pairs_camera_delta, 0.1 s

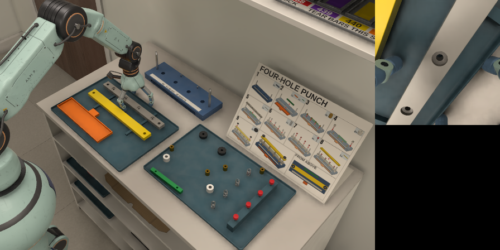R -210 -93 1614, 0 69 72, 71 -51 49, 104, tips 0 -54 146, 52 36 147, -51 37 146. Base. Camera 1125, 0 -69 -73

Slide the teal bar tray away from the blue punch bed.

position x=-6 y=+6 z=-3 rotation rx=-0.1 ry=+0.1 rz=+0.0 grip=-15 thumb thumb_x=+0 thumb_y=+3 thumb_z=+1 index index_x=-8 index_y=-11 index_z=+1 middle middle_x=+8 middle_y=-11 middle_z=+1 | base forward=+0 left=+0 turn_left=+0.0
